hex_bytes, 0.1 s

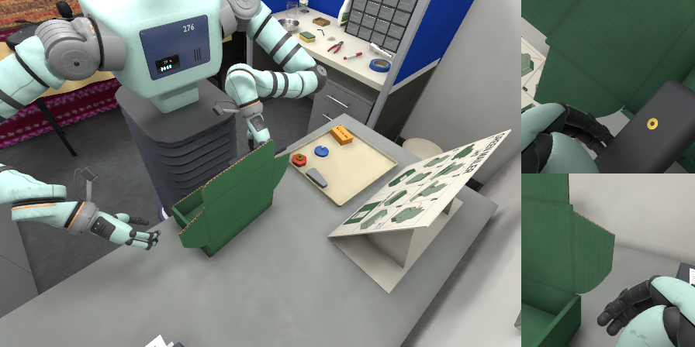R -230 539 299, 44 77 46, 72 0 -69, 30, tips 13 18 104, 18 60 105, 3 61 105. L 12 542 545, 0 100 0, -63 0 78, 46, tips 13 -8 105, 18 -67 105, 3 -67 106. Base. Camera 1484, 2 75 66, 100 -3 0

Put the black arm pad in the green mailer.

800800800800800800A0480080080080080080080080080092D7E28098068017BF9BB800800800800800800800800800800800800
